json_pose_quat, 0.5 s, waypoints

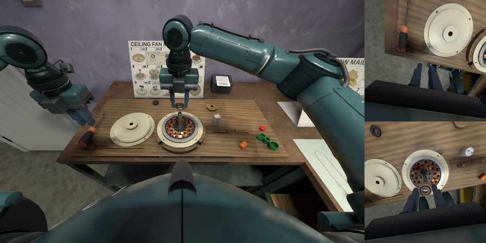R 445 9 180, 0 1 -100, -2 -100 -1, 34. L 366 303 175, 1 0 -100, 0 -100 0, 18. Base. Head 0 48. Camera 108 0 462, 67 0 -74, 0 -100 0
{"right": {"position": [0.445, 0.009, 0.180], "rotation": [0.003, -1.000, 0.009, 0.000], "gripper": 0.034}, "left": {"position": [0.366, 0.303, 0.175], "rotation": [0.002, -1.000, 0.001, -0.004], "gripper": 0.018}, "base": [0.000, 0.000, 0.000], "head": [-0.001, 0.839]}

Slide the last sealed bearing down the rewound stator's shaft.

{"right": {"position": [0.446, 0.008, 0.155], "gripper": 0.022}, "left": {"position": [0.366, 0.303, 0.176]}, "head": [-0.002, 0.837]}
